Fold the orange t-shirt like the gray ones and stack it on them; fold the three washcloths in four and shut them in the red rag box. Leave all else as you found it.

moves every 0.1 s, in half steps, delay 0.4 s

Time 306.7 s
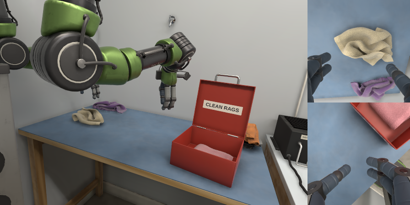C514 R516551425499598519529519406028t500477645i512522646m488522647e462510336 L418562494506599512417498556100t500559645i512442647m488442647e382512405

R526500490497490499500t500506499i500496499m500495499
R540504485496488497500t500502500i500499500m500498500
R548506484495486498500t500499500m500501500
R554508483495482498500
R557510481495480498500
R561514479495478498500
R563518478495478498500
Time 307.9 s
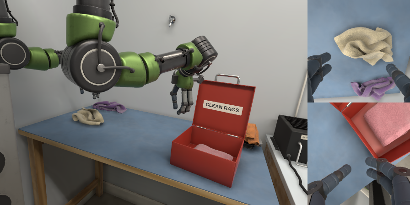C514 R533554420497599514546514413026t500478645i512520646m488521647e473513349 L418562494506599512417498556100t500559645i512442647m488442647e382512405

R567538478491470495500
R567544478491468495500
R566550477491468495500
R563554478491468495500
R557558481491468495500
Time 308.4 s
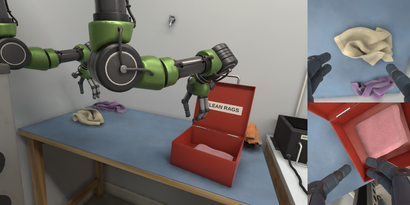C514 R546560416497600509563509422026t500478645i512520646m488521647e485513356 L418562494506599512417498556100t500559645i512442647m488442647e382512405

R548560484492468497500
R540562485492470497500
R529562486494478496500
R521562488
R515562490499494498500
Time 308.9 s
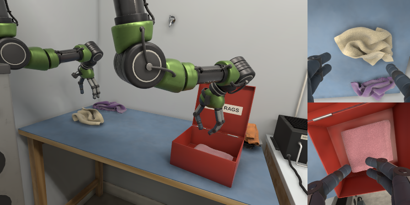C514 R559571412499600503578503438026t500478645i512520646m488521647e497510361 L418562494506599512417498556100t500559645i512442647m488442647e382512405

R511560490
R505558493
R502554495
R501550497
R497542499
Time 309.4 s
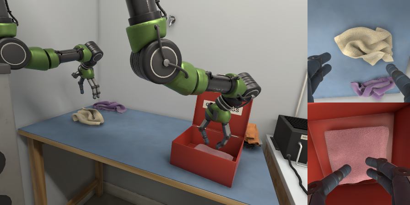C514 R565584409500600500585500448026t500478645i512520646m488521647e505508364 L418562494506599512417498556100t500559645i512442647m488442647e382512405

R492530502
R486514507
R477506511
R469504515i500501501
R468504516t500499501
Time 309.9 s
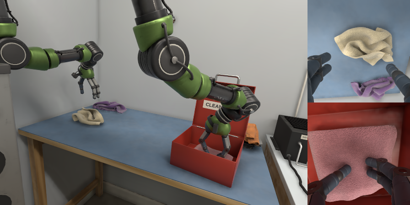C514 R566595409500600500585500448026t500478645i512520646m488521646e508507366 L419562494506599512417498556100t500559645i512442647m488442647e382512405

R466504517
R468504516t500498501
R472502511
R479496508
R489488501t500497501
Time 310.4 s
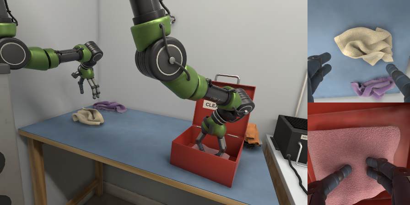C514 R562595412500600500585500448025t500479645i512521647m488521646e505508366 L418562494506599512417498556100t500559645i512442647m488442647e382512405

R504480494
R515478486m500500501
R526482481
R532488478t500501500
R529496482
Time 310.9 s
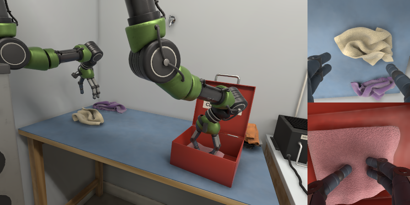C514 R558594414500600500585500448026t500478646i512521647m488521646e502509365 L418562494506599512417498556100t500559645i512442647m488442647e382512405

R523502484m500500499
hold
R508500494
hold
hold
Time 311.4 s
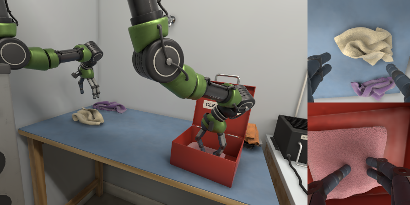C514 R563592410500600500585500448027t500478646i512521647m488521647e506508365 L418562494506599512417498556100t500559645i512442647m488442647e382512405

hold
R502500495502500504500
R506504490503500507500
R511508486505500511500
R512510488507500514500
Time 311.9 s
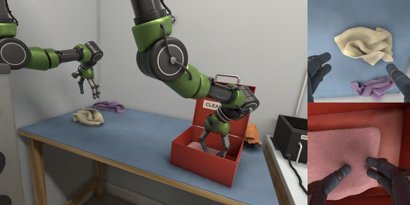C514 R565593409500600500585500448026t500478646i512521647m488521646e507507365 L418562494506599512417498556100t500559645i512442647m488442647e382512405

R510512488507500514500
R507514492506500513500
R502516495
R500514496t500500499
R496510497
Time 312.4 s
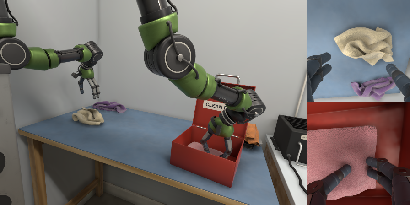C514 R567594407492600503585508448026t500478646i512521647m488521646e513505366 L418562494506599512417498556100t500559645i512442647m488442647e382512405

R496508497i500501500
Rm500500501
hold
Ri500501500m500501501
Rt500503499i500497499m500498499
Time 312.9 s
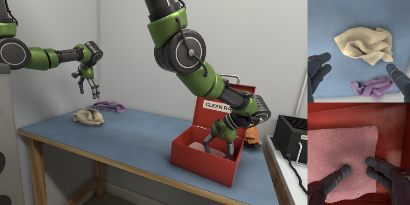C514 R568596407489599505585512448026t500477645i512520646m488521646e518502367 L418562494506599512417498556100t500559645i512442647m488442647e382512405

Rt500508498i500494499m500495499
Rt500515495i500489497m500490497
Rt500522491i500484494m500485494
Rt500520491i500484494m500485494
Rt500516493i500486495m500487495
Ri500487496m500489497
Rm500489496
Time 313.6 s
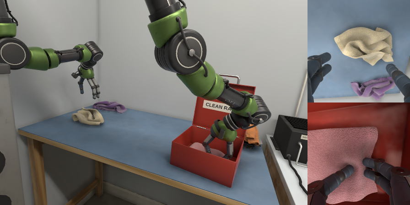C514 R568597407489599505585512448008t500487642i512513644m488513644e518502367 L418562494506599512417498556100t500559645i512442647m488442647e382512405

Rt500513494i500487495m500488496
Rt500514494i500487495
hold
Rt500515493i500486494m500488495
R496502500m500487495
R494494501t500515493
R494484501
R490474503t500516493i500485494m500487494
R488464503
R485458505499500498500
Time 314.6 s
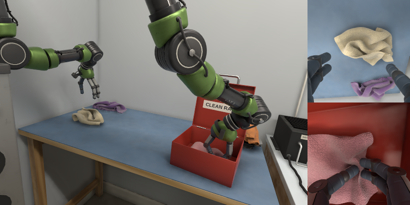C514 R568597407489599505585512448001t500491641i512509644m488509644e518502367 L418562494506599512417498556100t500559645i512442647m488442647e382512405

R481456507497500495500t500516492i500485493m500486494
R478454510496500491500
R471456514495500489500
R468456518494500487500i500484493
R465458519496500487500m500485493
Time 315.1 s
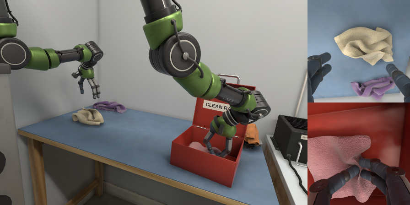C514 R566591408490599504585511448000t500492642i512509645m488509644e512505366 L419562494506599512417498556100t500559645i512442647m488442647e382512405

R463460520497500488500
R461464521
R461468521498500496500
R463470520
R465474519
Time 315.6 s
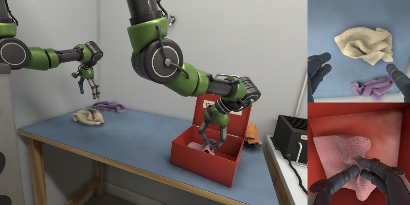C514 R561583411498600501585502448000t500492642i512508645m488509645e501509363 L418562494506599512417498556100t500559645i512442647m488442647e382512405

R467478518
R468482518
R471486514
R480490510
hold
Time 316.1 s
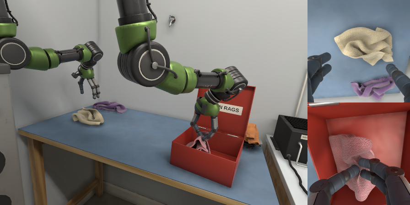C514 R554577415500600500585500448000t500492642i512508645m488509645e495511362 L418562494506599512417498556100t500559645i512442647m488442647e382512405

hold
hold
R497498499
hold
R497496499 Lt500495500i500504500m500503500
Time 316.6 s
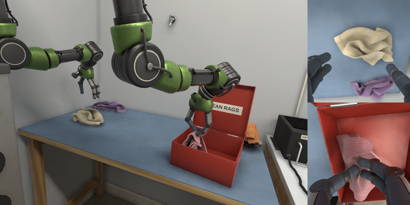C514 R550575418500600500585500448000t500492642i512508645m488509645e493511362 L418562494506599512417498556100t500559645i512442647m488442647e382512405

R497482499502506499500 L500498496502506499500t500487500i500511500m500511500
R497466499505510497500 L504496494502512499500t500487500i500511500
R496450497508516498500 L505494491503518496500t500494500i500511500m500511500
R495442498510518497500 L505494488503522496500t500495500i500505500m500504500
R493436499510520497500 L507494488502526495500i500504500m500504500
R491432500510522497500 L507492488502528495500t500494500
R489430501510522497500 L509492487504530494500t500499500
